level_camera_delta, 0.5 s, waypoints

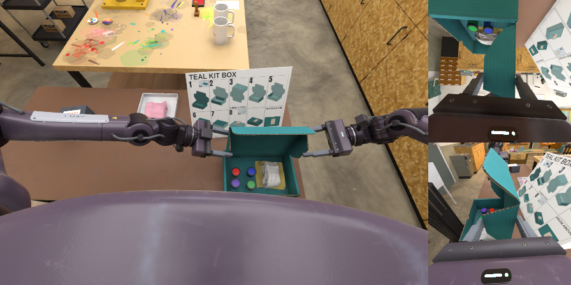R 307 533 265, -91 42 1, -1 -5 100, 72. L 45 532 264, 90 43 3, -1 -4 100, 71. Base. Camera 741, 0 89 45, 100 0 0

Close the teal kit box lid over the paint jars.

R500500500500500500494 L500500501500500500494 B500500500
